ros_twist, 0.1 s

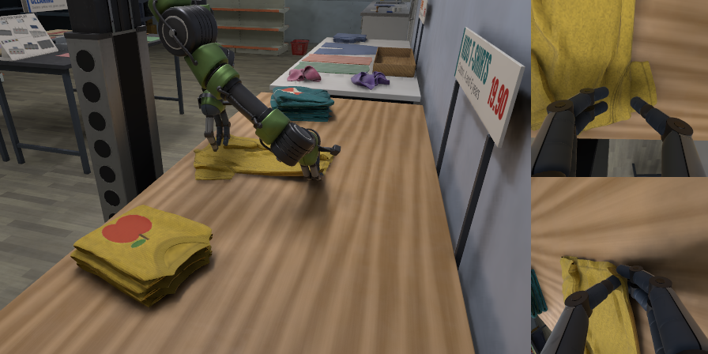R 581 -119 26, 15 54 -83, 4 -84 -54, 0, tips 0 -3 144, 12 4 147, -12 5 148. L 295 -128 81, 11 -5 -99, 0 -100 5, 30, tips 0 24 145, 12 -23 147, -12 -23 146. Base. Camera 735 -1097 504, -26 85 -45, 95 30 0

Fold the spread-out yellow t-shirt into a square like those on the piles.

right_twist: {linear: {x: 0.000, y: 0.000, z: 0.000}, angular: {x: 0.00, y: 0.00, z: 0.00}}
right_gripper: {position: 0.000}
right_thumb: {thumb_x: 0.000, thumb_y: 0.000, thumb_z: 0.000}
right_index: {index_x: 0.000, index_y: 0.000, index_z: 0.000}
right_middle: {middle_x: 0.000, middle_y: 0.000, middle_z: 0.000}
left_twist: {linear: {x: -0.005, y: -0.116, z: -0.076}, angular: {x: 0.14, y: 0.15, z: 0.07}}
left_gripper: {position: 0.030}
left_thumb: {thumb_x: 0.000, thumb_y: 0.000, thumb_z: 0.000}
left_index: {index_x: 0.000, index_y: 0.000, index_z: 0.000}
left_middle: {middle_x: 0.000, middle_y: 0.000, middle_z: 0.000}
cmd_vel: {linear: {x: 0.000, y: 0.000}, angular: {z: 0.00}}
